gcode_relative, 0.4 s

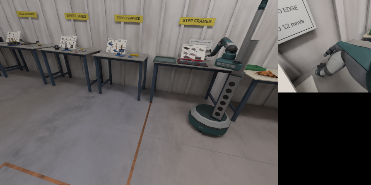R 494 -714 935, 81 -30 -50, -35 -94 0, 38, tips 15 10 125, 15 83 126, 6 43 74. Base. Camera -210 1831 1313, 61 -63 -48, -70 -71 5

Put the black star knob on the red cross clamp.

G91 G1 X20.3 Y-13.5 Z-16.0 A-0.3 B0.1 C0.9 S38.1
